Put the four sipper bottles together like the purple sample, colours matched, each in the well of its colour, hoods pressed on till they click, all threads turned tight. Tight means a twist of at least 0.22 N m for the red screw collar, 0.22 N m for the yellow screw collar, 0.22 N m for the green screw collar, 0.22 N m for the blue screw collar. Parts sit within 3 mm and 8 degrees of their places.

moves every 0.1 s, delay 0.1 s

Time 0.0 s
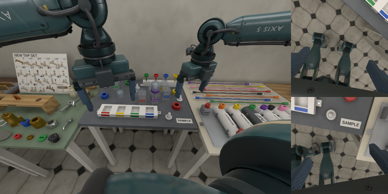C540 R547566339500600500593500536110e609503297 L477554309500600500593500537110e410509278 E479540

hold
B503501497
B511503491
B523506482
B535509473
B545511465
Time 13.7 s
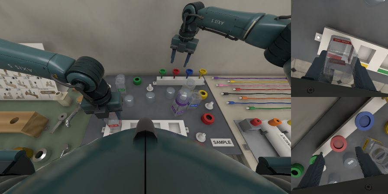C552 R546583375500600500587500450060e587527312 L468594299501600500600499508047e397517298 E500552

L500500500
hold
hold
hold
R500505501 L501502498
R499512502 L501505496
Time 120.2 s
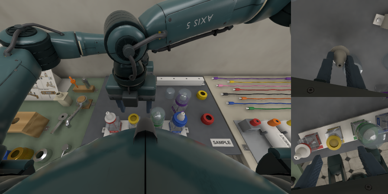C552 R495572298500600501600500494074e568504310 L494600352500600501600500500023e430532316 E500552

R554497496500508500500e556500482 L473478458
R556500498499507500500e558506478 L480480454
R556503501499507499500e558511474 L487482451
R556505504500507499500e557515469 L494483449
R555508506500506499500e554520465 L503485448
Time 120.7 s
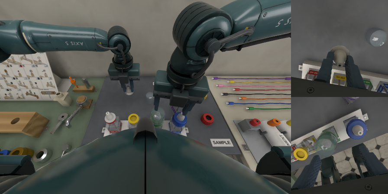C552 R524571296500600500598500479074e598505300 L481589330500600501600500501023e410524308 E500552

R554510509500506499500e551524462 L510487448
R554513511500506499500e545527459 L516489450
R553516513500506499500e540528457 L518493454
R551520515500506500500e531528458 L516497465
R548524517500507500500 L512500478
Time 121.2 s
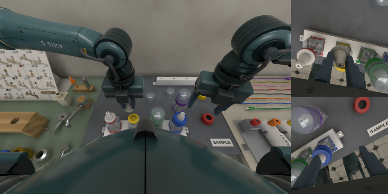C552 R552576301500600500595500468074e624518279 L487582303500600500600500501023e413517308 E500552

R544530518500507499500 L506501490500500499500
R539535517500507499500 L502501497
R531542515500507499500
R523544512500507499500
R513537507500506500500
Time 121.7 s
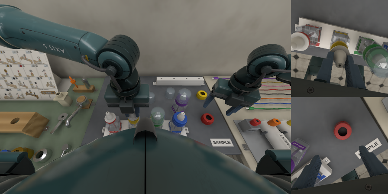C552 R574593310500600500590500456074e633531263 L490582297500600500600500501023e417516309 E500552

R506525503501504500500
R502512500
hold
hold
hold
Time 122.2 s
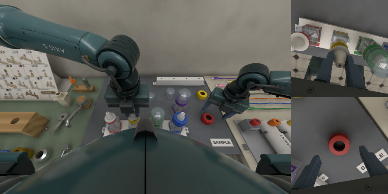C552 R578605311500600500587500450074e633534263 L490582297500600500600500501023e417516309 E500552

R500506501 L500505500
R500514501 L500510500
R500525501e497501508 L500511500
R500531501 L500509500
R500526501 L500507500
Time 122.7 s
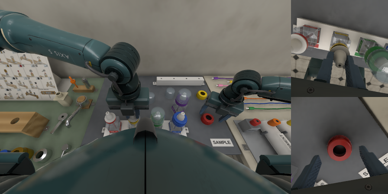C552 R578612312500600500587500451074e633534265 L490586297500600500600500501023e417518310 E500552

R500518500 L500505500
R500509500 L500503500
hold
hold
hold
L500500500
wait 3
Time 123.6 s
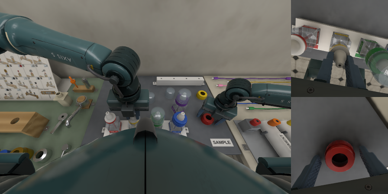C552 R578619312500600501587500451074e632536268 L490587297500600500600500501023e417519310 E500552

R500500500500500500471 L500500500500500500513
hold
hold
hold
hold
hold
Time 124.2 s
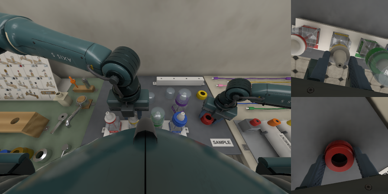C552 R578619312500600501587500451054e632536267 L490587297500600500600500501036e417519310 E500552

R500496500 L500497500
R500486500 L500489500
R498474499500498500500 L500478500
R494461497500497500500 L499467500500499500500
R489452495499496500500 L498466505500497500539
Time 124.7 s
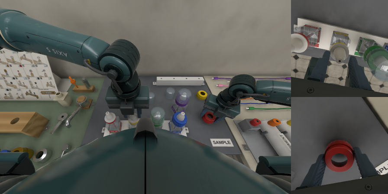C552 R578613312500600501588500452054e633535266 L490583297500600500600500501036e417517310 E500552

R482450493499495500500 L494477516500493500500
R474453491500494499500 L490492529499491500500
R467458488500494499500e490478521 L486504541499491500500e486506495
R461464487499494500500 L484511547500492500500
R457469487499494500500 L483514549501493500500
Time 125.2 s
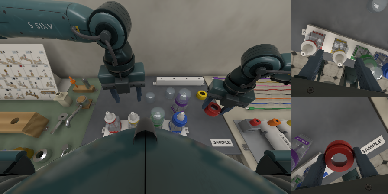C552 R566588308501600501592500460054e631527269 L486574309500600499599500513065e411514306 E500552

R453474487499495500500 L483516549501493500500
R450478487500495501500e467472539 L483517549500493500500
R449482488500495501500e461471538 L484518548500494500500
R447485490500495501500e454474538 L484520548501494500500
R446489492499495501500e449478536 L485520548501494500500
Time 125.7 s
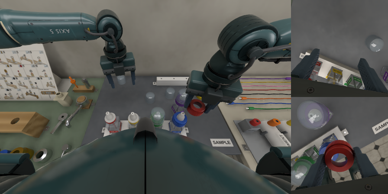C552 R541574300501600501595499469054e615513289 L477582335500600499597500525075e408522307 E500552

R445492493499495501500e445481532 L484520547501494500500
R444494494500495501500e443485528 L485520547500494500500
R443495496500495501500e441489523 L485521547500494500500
R444498498500495501500e443494519 L485521547501494500500
R444500500500494501500e443498515 L485521546501492500500
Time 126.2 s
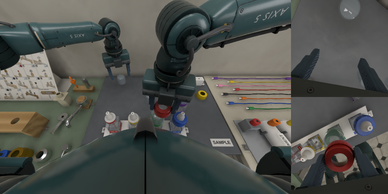C552 R512570297501600500598499478054e585503305 L468593360500600499593500536075e413529311 E500552

R444502501500494501500e443501511 L488519542501491500500
R444505503500494501500e444504507 L492515531501491500500
R445507504500493501500e446508504 L495509519501493500500
R448510506500492501500e450511501 L499503508501496500500
R456512506501492501500
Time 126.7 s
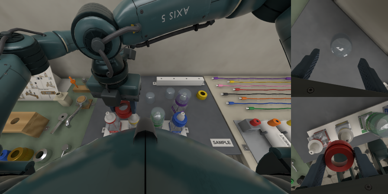C552 R482571297501600500599499490054e554504310 L461602379500600499587500549075e424536315 E500552

R471515505501493501500
R485513504500494501500
R495508503 L500500500
hold
L500500500
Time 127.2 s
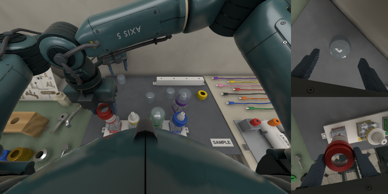C552 R468577298500600500600500501054e541509310 L461602379500600500586500550075e424536315 E500552

hold
R500503501
R500510501
R500516501
R501519501
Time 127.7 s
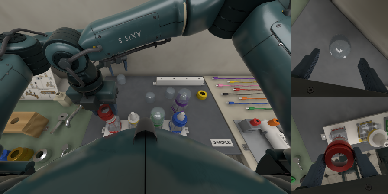C552 R468580299500600500600500501054e541510311 L461602379500600500586500550075e425536315 E500552

R501519501
R500519500
R500517500
R500512499
R500506500
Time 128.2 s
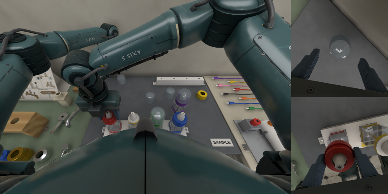C552 R468590299500600500600500501054e540515312 L461602379500600500586500550075e425536315 E500552

R500502500
hold
hold
R500500500500523500500
R500500500500546500500
R500500500500555499500e496485494
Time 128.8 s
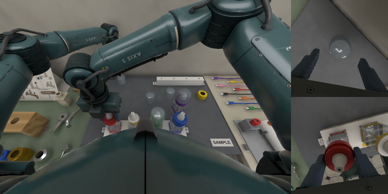C552 R468591299500600500599500488054e539515312 L461602379500600500586500550075e424536315 E500552

R500500499500555499500
R501500499500555499500
R501500499500556499500
R501500499500556499500
R501500499500555499500
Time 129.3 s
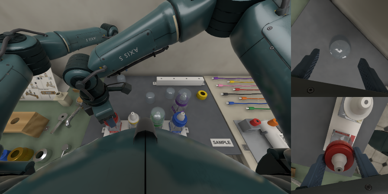C552 R468591299500600500542500409054e537508309 L461602379500600500586500550075e425536315 E500552

R500500499500555500500
R500500499500556500500e493484489
R500500499500556499500
R500501499500555499500
R500501500500555500500
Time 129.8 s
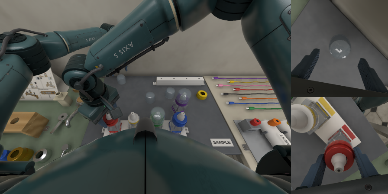C552 R468591299500600501444501417054e534500304 L461602379500600500586500550075e425536315 E500552

R500501500500556500500e496492494
R500501499500556500500e498498498
R500501499500555500500e499500500
R500501500500555500500e500501500
R499501500500556500500e501503502
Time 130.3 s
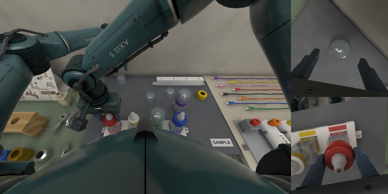C552 R468591299500600501400500505054e532496301 L461602379500600500586500550075e424536315 E500552

R500501500500556500500
R500501500500552500500
R500501500500536500500
R500501500500519499510
R500501500499507500500
